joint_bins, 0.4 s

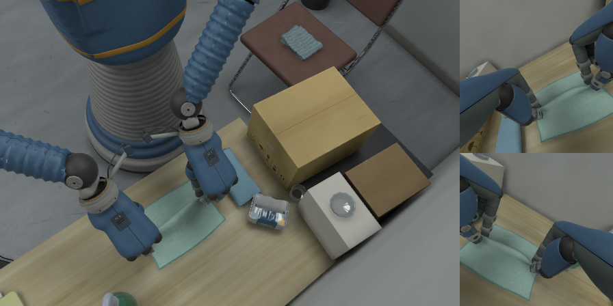R joints 79 59 81 101 -129 -45 59, 730 -364 792, -1 8 -100, 100 3 0, 0, tips 27 59 199, 31 84 200, 11 72 101, -19 69 90. L joints 104 -12 44 79 68 45 -66, 723 -169 791, 0 -9 -100, -100 -4 0, 0, tips 28 -59 199, 31 -86 201, 11 -72 101, -19 -69 90. Torso joints 260. Camera 1036 -416 1915, -30 32 -90, 61 79 7

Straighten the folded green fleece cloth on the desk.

131 129 128 129 131 127 127 0 128 128 128 128 128 128 128 128 128 128 128 128 130 129 129 129 130 128 126 0 128 128 128 128 128 128 128 128 128 128 128 128 128
